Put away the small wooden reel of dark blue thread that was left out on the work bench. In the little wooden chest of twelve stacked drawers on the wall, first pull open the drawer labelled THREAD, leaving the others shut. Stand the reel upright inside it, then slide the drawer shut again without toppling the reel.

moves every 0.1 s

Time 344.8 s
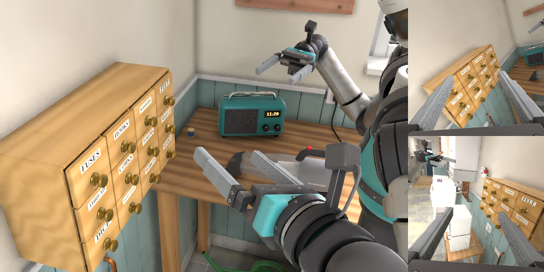C532 R543591453438507422422495562080e620632471 L507575348458508590587531538080e571626293

R500500500500500500480
R496502497500501499500
R491504492500502497500
R483508483499505493500
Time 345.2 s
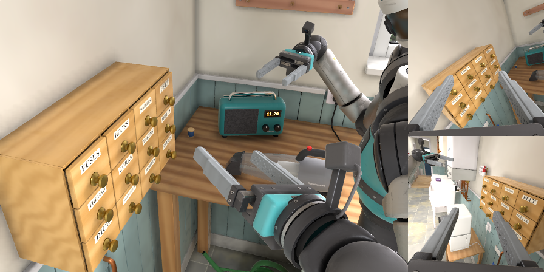C532 R540592450436509424423498564060e620632471 L507575348458508590587531538080e571626293

R474512474499508490500
R467515468498509488500
R464517466498510487500e488502500
R464518464499511486500e482502500
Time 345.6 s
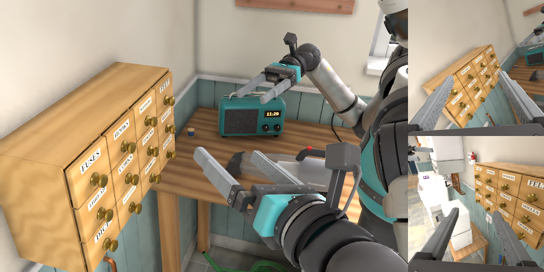C532 R525599436429519432434513574060e618633470 L507575348458508590587531538080e571626293

R465517463499512486500e474502500
R465517463498512487500e467503496
R465517463498512487500e458506488
R466517462499512486500e451508479
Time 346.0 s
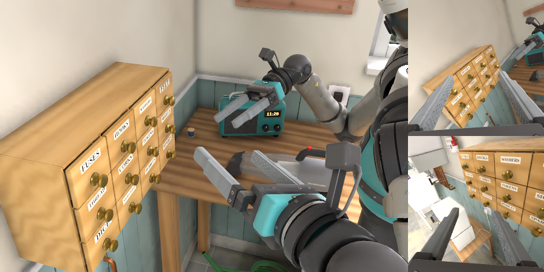C532 R510605420423532444451527583060e603635468 L507575348458508590587531538080e571626293

R467517460499512486500e448507471
R468518460499512486500e449505464
R469517460499513486500
R470517460499513487500
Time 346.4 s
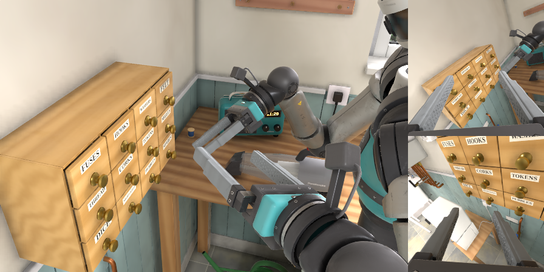C532 R496612403422547457474538589060e581637454 L507575348458508590587531538080e571626293

R471516459500512487490
R471516460500512487500e462486465
R471516461499512487500e461478476
R471517462499513487500e461471482
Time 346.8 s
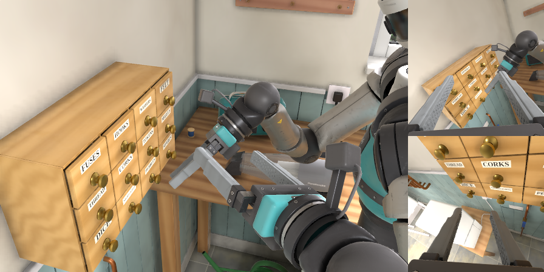C532 R483619386427561470498542591050e564631439 L507575348458508590587531538080e571626293

R471517462499513486500e461466481
R472516463498512487500e464462479
R474515465498511488500e469461477
R479511473498509490500e477465480
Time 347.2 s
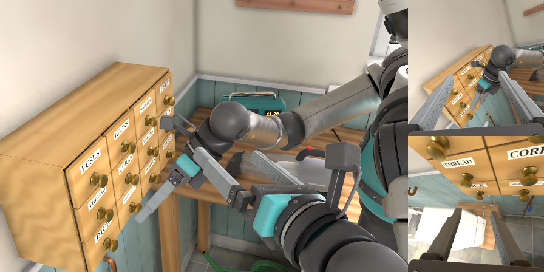C532 R471626370435574480521542588050e548615430 L507575348458508590587531538080e571626293

R485508481499506493500e484473485
R492505490499503496500e491484492
hold
R500500499
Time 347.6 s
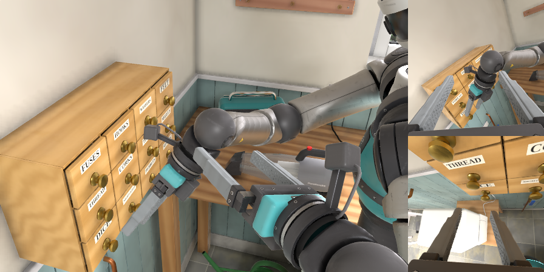C532 R468628366439577482527541587050e544607426 L507575348458508590587531538080e571626293

hold
R500500500500500500492
R497499501
R492497501500500500489e496492500
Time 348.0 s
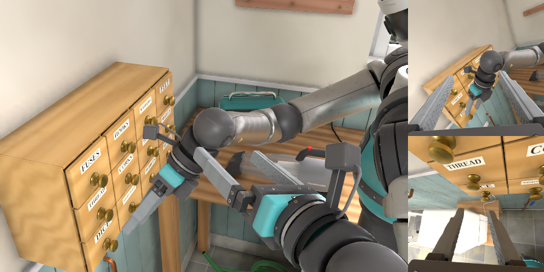C532 R467628366439577482527541587038e544607426 L507575348458508590587531538080e571626293

R486496501e493484501
R481495502499500500500e492480501
R480495503e493480501
R482497504e494482501
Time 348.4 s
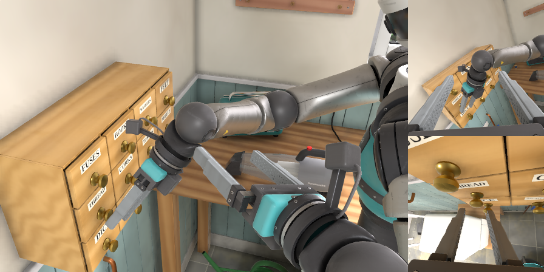C532 R460626366439577482527542587038e541599426 L507575348458508590587531538080e571626293

R486499504e495486501
R488499504e497489500
R492499503e498493499
Re499497500
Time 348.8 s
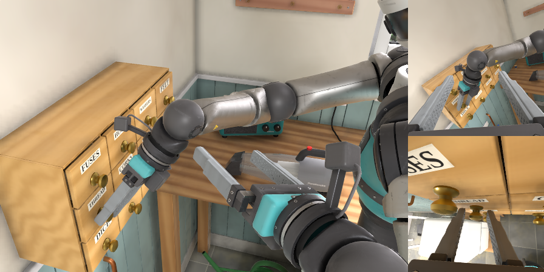C532 R455626368439577482527542587038e539594426 L507575348458508590587531538080e571626293

hold
R500500500500500501476
hold
hold
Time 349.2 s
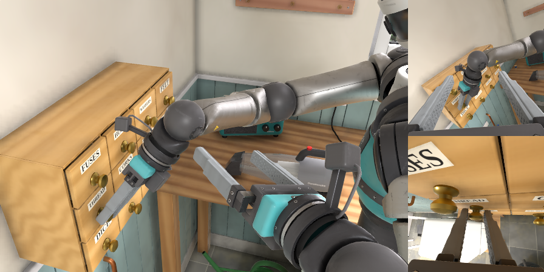C532 R455626368438576482526542587024e539594426 L507575348458508590587531538080e571626293

hold
hold
hold
R507500498e499498504
R516499495e499496511
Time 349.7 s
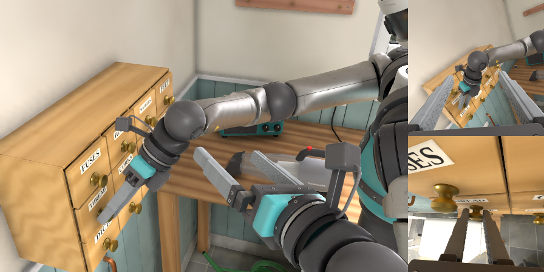C532 R456626367438576482526542587024e539594427 L507575348458508590587531538080e571626293

R525499492e498493514
R532499490e499496513
R537499488
R536499488500500499500
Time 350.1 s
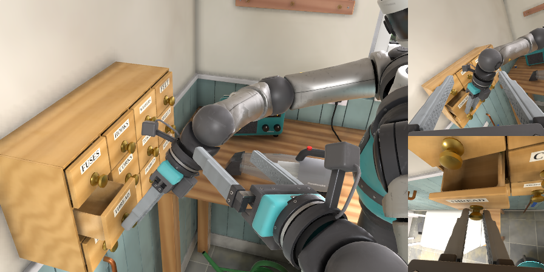C532 R470626364438576482526542587024e539594433 L507575348458508590587531538080e571626293

R529499490
R521500493
R511500495
hold
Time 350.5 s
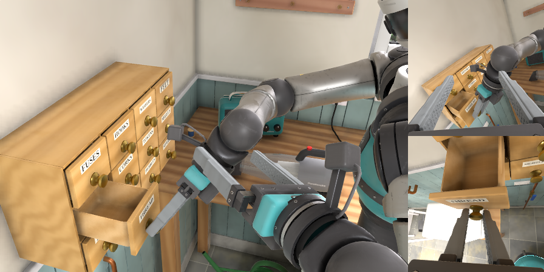C532 R479626361438576482526542587024e540595434 L507575348458508590587531538080e571626293

hold
hold
R500500499500500499517
hold
hold
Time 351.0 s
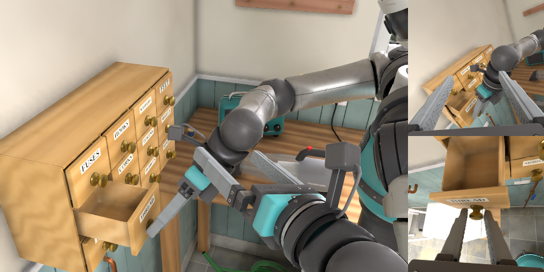C532 R479626361438577482526542587033e540595434 L507575348458508590587531538080e571626293

hold
hold
R500499500
R504498499
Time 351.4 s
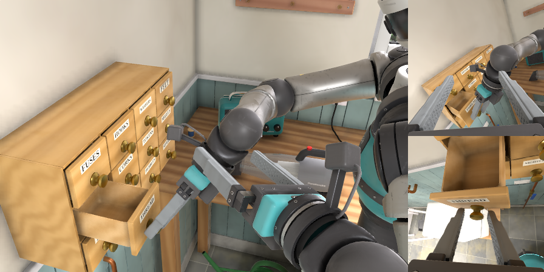C532 R479626360439577482527542587041e540595433 L507575348458508590587531538080e571626293

R510495499
R519492504501501501520
R528490512503503502500
R527495525505505504500e500489520
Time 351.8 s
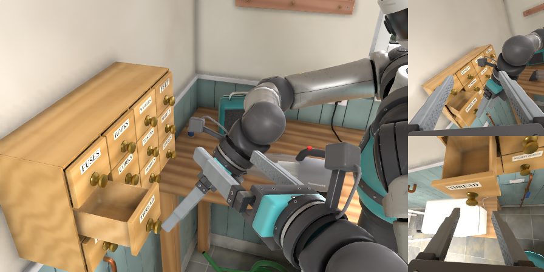C532 R489622364436576485528540587060e540595436 L507575348458508590587531538080e571626293

R517505541508507507500e501485528
R509512552510509508500e503484532
R506514555511510508500e504482530
R506512555510510508500e505478527
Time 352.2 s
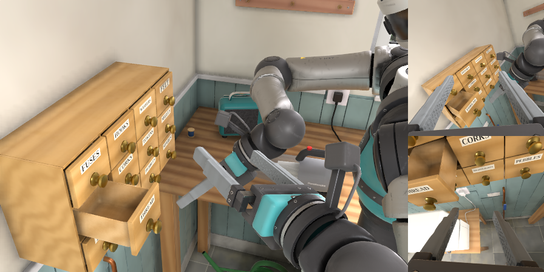C532 R493627383428569502534533588061e541588449 L507575348458508590587531538080e571626293

R506512556510510507500e507484526
R506510556509509506500e510493525
R505508555509508505500
R504506555508507504500
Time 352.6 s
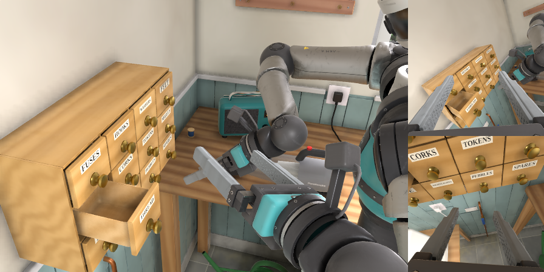C532 R496632410423560523544523587061e546584461 L507575348458508590587531538080e571626293

R503504555507507503500
R503502555506506503500
R502501556505506502500e524491532
R501499555504506501500e526489531
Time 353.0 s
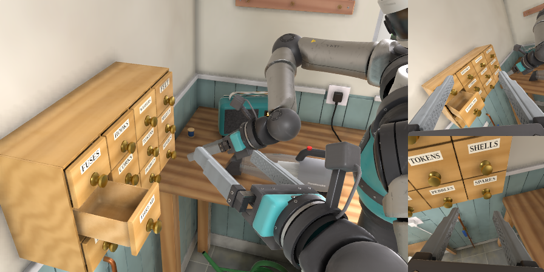C532 R497633434424554535551518584061e556582475 L507575348458508590587531538080e571626293

R500497555504505500500e529488530
R500496554503504500500e532490528
R500494555502504500500e534488526
R500494555502505499500
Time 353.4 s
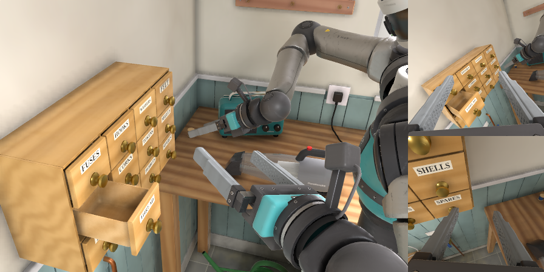C532 R497631455426553541556515582061e570577488 L507576348458508590587531538080e571626293

R498492553501504498500
R498492553501504498500
R498490554501504498500e530488513
R498490553501504498500
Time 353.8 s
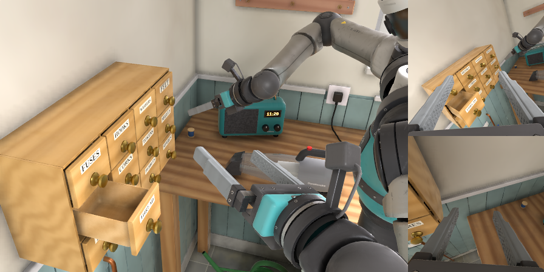C532 R496627481431554547562511578061e584572495 L507575348458508590587531538080e571626293

R497489552500504498500
R497489552500504497500
R497488552500504497500e514491503
R496487553500504497500
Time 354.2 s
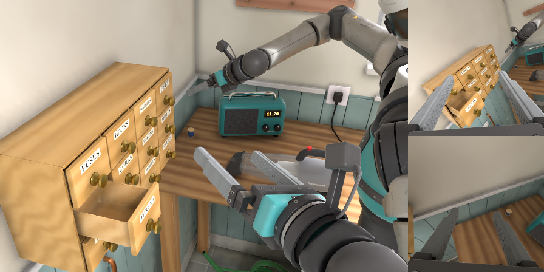C532 R495622504436557552567508574061e593569497 L507575348458508590587531538080e571626293

R496486552500504498500
R497486551500504498500
R497486551500504497500
R496486551499504497500e492490497
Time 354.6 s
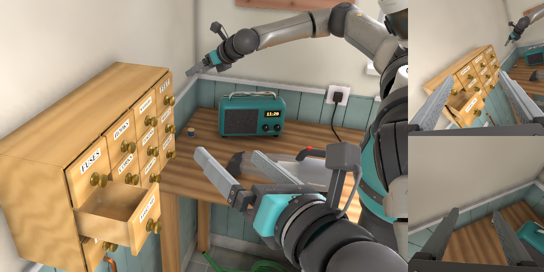C532 R493617527442560555572505570061e595567498 L507575348458508590587531538080e571626293

R495486550499504497500e488491496
R496485550500504497500e486494495
R496485550500504497500
R496485548500504497500
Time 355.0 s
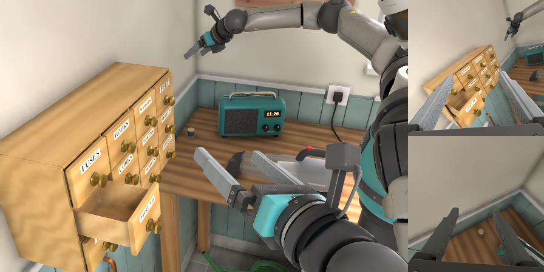C532 R491610549448563558576502565061e588564495 L507575348458508590587531538080e571626293

R496487543500504497500
R497489537500504497500
R498491528
R499495518
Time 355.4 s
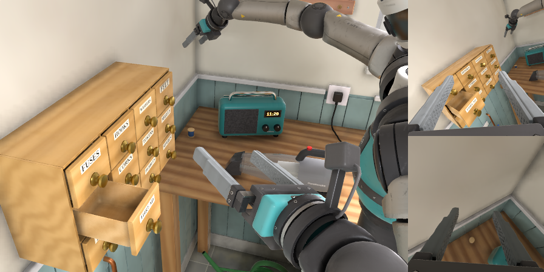C532 R489606563453565559578500562061e576566490 L507575348458508590587531538080e571626293

R501498509501501500500
hold
R500499500
hold
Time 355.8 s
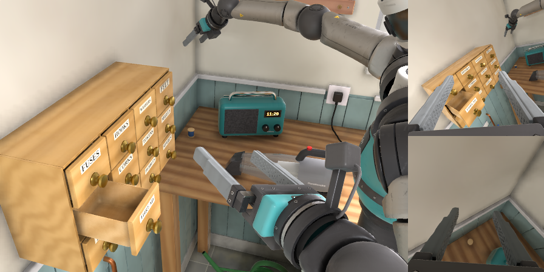C532 R490606564453565560579500562061e573567489 L507575348458508590587531538080e571626293

L500501500
R500503500 L500503500
R500508500e498507499 L500507500e500507500
R500513500e498513499 L500512500e499512499
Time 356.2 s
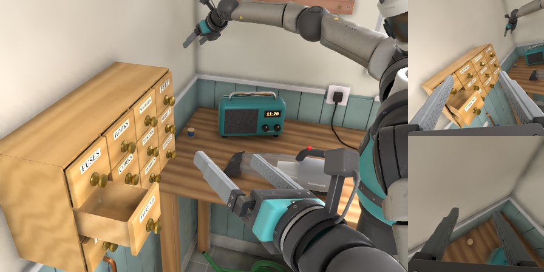C532 R490609564453565560579500562061e573568489 L507578348458508590587531538080e571628293

R500516500e499517499 L500516500e499517499
R500518500500500500500e499520499 L500519500e500520500
R500523500e499523500 L500523500e501522501
R500527500e500524500 L500526500e503524503
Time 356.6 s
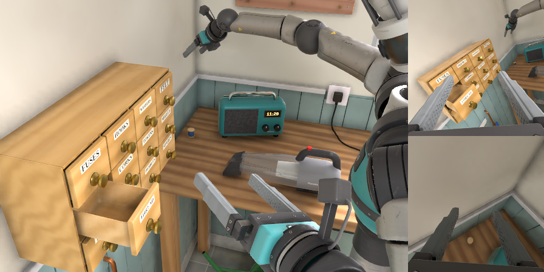C532 R489618564453565560579500562061e573576489 L507587348458508590587531538080e571636293

R500525500e500523500 L500526500e502523503
R501523500e500522500 L500523500e501522501
R501522500e500521500 L500521500e500521500
R500521500e500521500 L500521500e500521500
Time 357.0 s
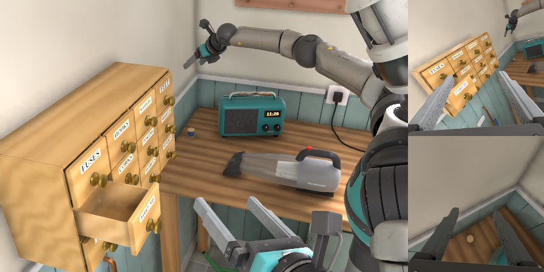C532 R490628564453565560579500562061e573586489 L507597347458508590587531538080e572646294

R500519500e499520500 L500520500e499520499
R500520500e499521500 L500520500e499520499
R500521500e499522500 L500521500e500521500
R500521500e500521500 L500521500e500520500
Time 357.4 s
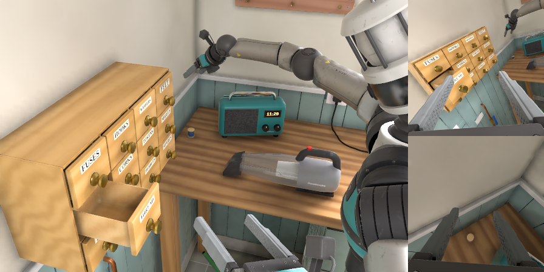C532 R490637564453565560579500562061e573595489 L507607348458508590587531538080e572655294

R500522500e500521500 L500521500e500521500
R500520500e500520500 L500520500e500520499
R500521500e500521500 L500521500e500521500
R500520500e500521500 L500520500e500521500
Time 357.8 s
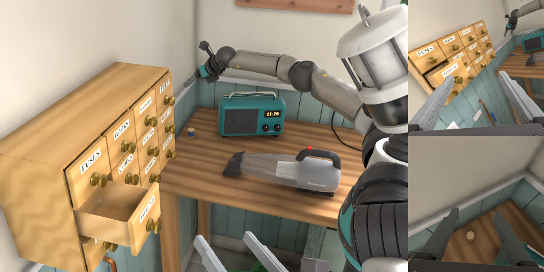C532 R490646564453565560579500562061e573605489 L507616347458508590587531538080e572665294

R500521500e500521500 L500521500e500520500
R500520500e500520500 L500520500e499520499
R500522500e500521500 L500522500e500522500
R500521500e500521500 L500521500e500521500
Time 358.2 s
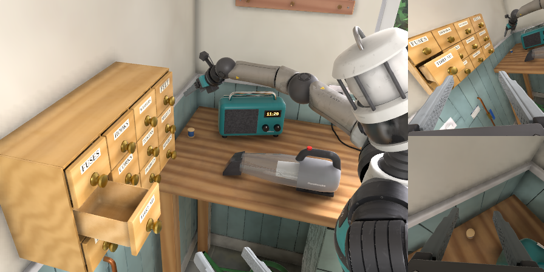C532 R490656564453565560579500562061e573614489 L507625347458508590587531538080e572674294

R500521500e500521500 L500521500e500521500
R500521500e500521500 L500521500e500521500
R500521500e500521500 L500521500e500520500
R500520500e500520500 L500520500e500520500
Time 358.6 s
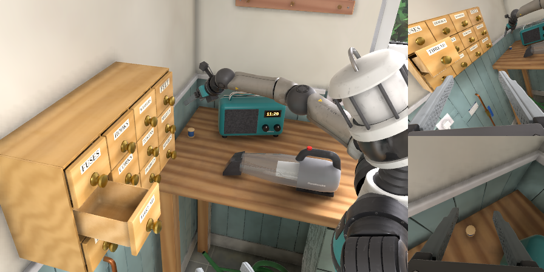C532 R490665564453565560579500562061e573623489 L507634348458508590587531538080e572683294

R500520500e500520500 L500520500e500520500
R500518500e500520500 L500519500e499519499
R500518500e500519500 L500518500e499519498
R500517500e499519499 L500516500e498518497
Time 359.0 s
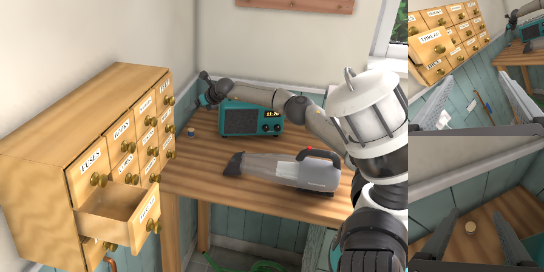C532 R490673564453565560579500562061e573632489 L507642348458508590587531538080e572692294

R500513500e499516499 L500513500e497515497
R500508500e500510500 L500509500e498510498
R500504500
hold
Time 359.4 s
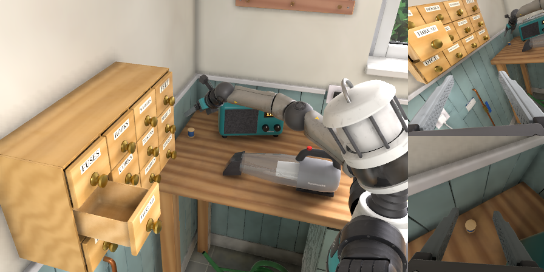C532 R490676564453565560579500562061e573636489 L507645348458508590587531538080e571696293

hold
hold
hold
R499508500500500500490
R497517500499500499484
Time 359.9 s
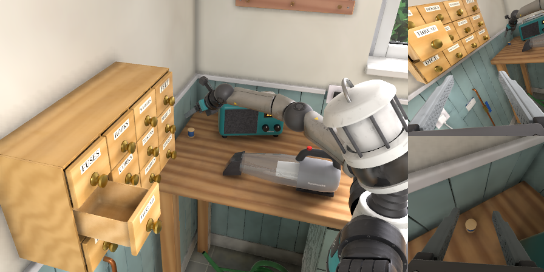C532 R489678564453565560579500562054e573637489 L507645348458508590587531538080e571696293

R495526500
R495531500
R496529500
R498524500
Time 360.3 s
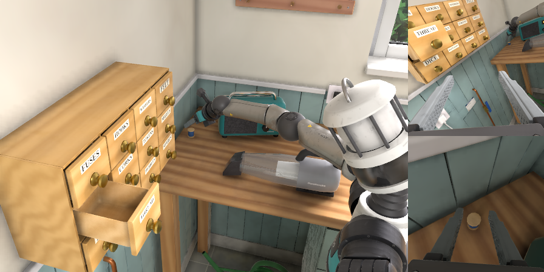C532 R487690564454566559579500562045e568644486 L507645348458508590587531538080e571696293

R499520500
R500516500
R500509500
hold
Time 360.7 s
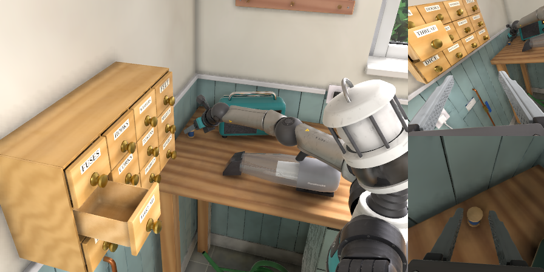C532 R487696564454566559579500562045e567648485 L507645348458508590587531538080e571696293

R500500500
R500500499500500500472
R500500500
hold
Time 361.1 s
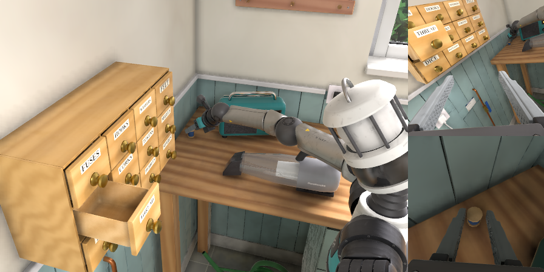C532 R487696564454566559579500562031e567648486 L507645348458508590587531538080e571696293

hold
hold
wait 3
R500499500 L500499500
R500494500e498494499 L500494500e500494500
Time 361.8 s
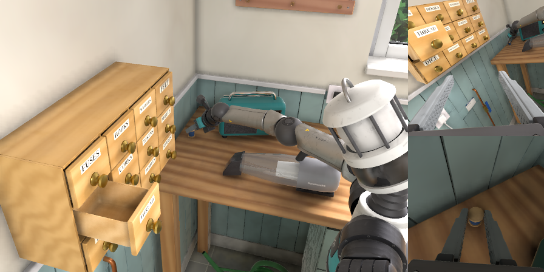C532 R487696564454566559579500562028e567648485 L507645348458508590587531538080e571696293

R500486500e498486499 L500486500e500486500
R500479500e500480500 L500480500e499480500
R500475499e501477501 L500475500e498477498
R500474500e501476501 L500474500e498476497
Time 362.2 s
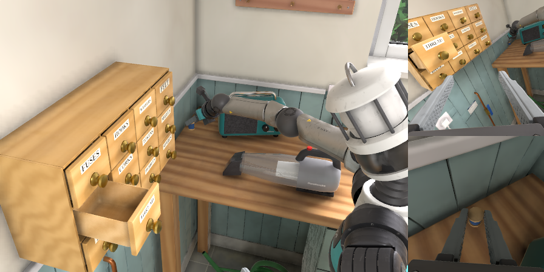C532 R487686564454566559579500562028e567640485 L507635348458508590587531538080e570688292

R500477500e500478500 L500477500e499478499
R501481500e500480500 L500480500e501480501
R501480500e500479500 L500480500e501479501
R500478500e500478500 L500478500e500478500
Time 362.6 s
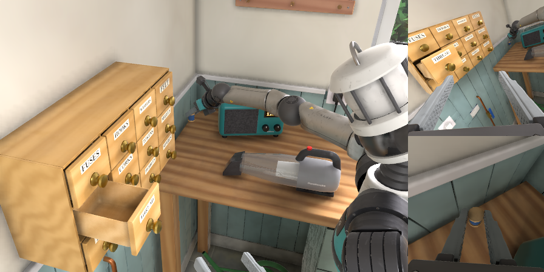C532 R487676564454566559579500562028e567630486 L507626348458508590587531538080e570678292

R500478500e499479499 L500478500e500478500
R500478500e499479499 L500478500e500479500
R500480500e499479500 L500480500e500480500
R500482499e500481500 L500482500e501482501
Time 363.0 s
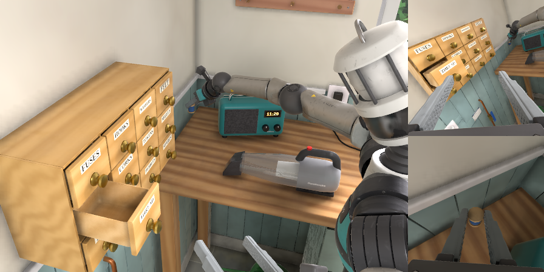C532 R487668564454566559579500562028e567621486 L507617348458508590587531538080e570669292

R500485499e499483499 L500485500e503483503
R501490500e498488498 L500490500e504488504
hold
R500500500
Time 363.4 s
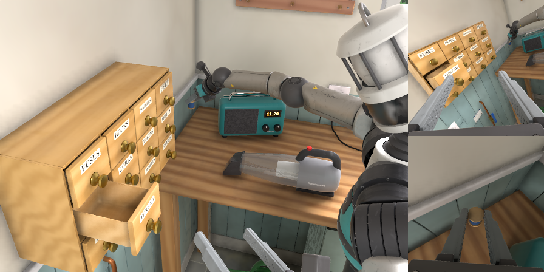C532 R488664564454566559579500562028e567615486 L507613348458508590587531538080e571663293

L500500500
hold
hold
R500496493500498500500
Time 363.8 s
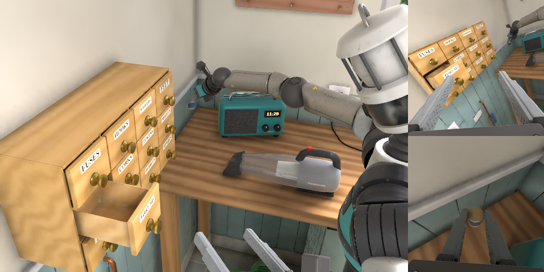C532 R487664564454566559579500562028e567615486 L507613348458508590587531538080e571664293

R501493484500495499500
R504491475499493499500
R504490467499491499500
R504487460499489499500
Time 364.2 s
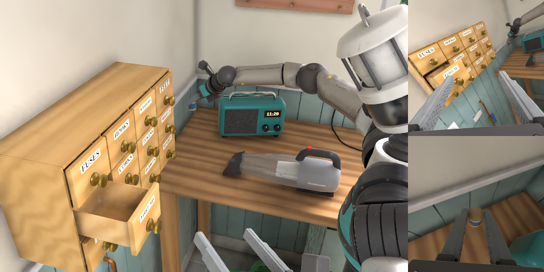C532 R489659552448567553571499570028e580608493 L507613348458508590587531538080e571664293

R504484453499487498500
R505483448499486498500
R505482447499486498500
R505482448499485498500e522489504
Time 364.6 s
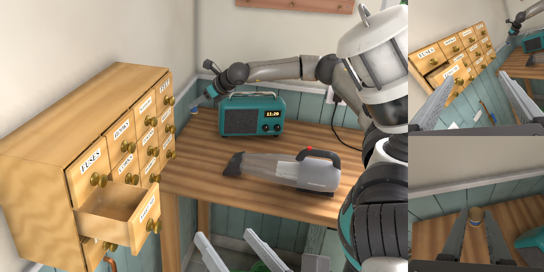C532 R491651530440568542556498583028e593602497 L507613348458508590587531538080e571664293

R504482448499485498500e518489502
R504482447499485498500e515491501
R504482447499485498500e511491500
R504482447499485499500
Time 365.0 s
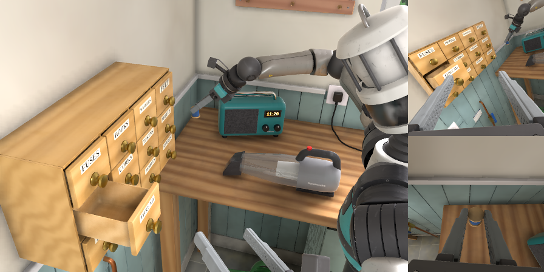C532 R493643507434570527536498593028e600598497 L507613348458508590587531538080e571664293

R504481447499485499500
R504481447499485498500
R503481447500485498500
R503481447500485499500
